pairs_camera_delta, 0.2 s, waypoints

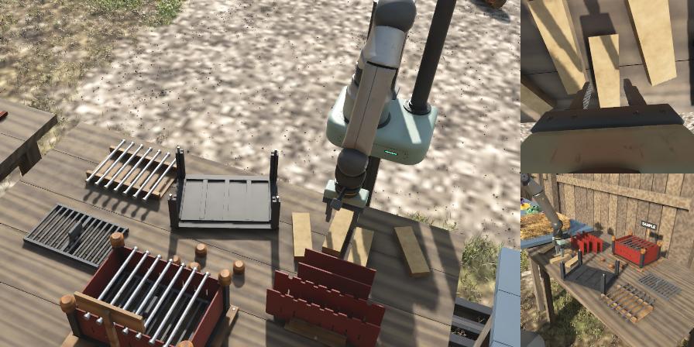R 224 131 1534, -3 73 68, -93 -27 25, 60. Base. Camera 1189, 3 -73 -68

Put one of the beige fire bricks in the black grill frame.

position x=+0 y=+7 z=+7 rotation rx=-0.1 ry=+0.1 rz=+0.1 | base forward=+0 left=+0 turn_left=+0.0
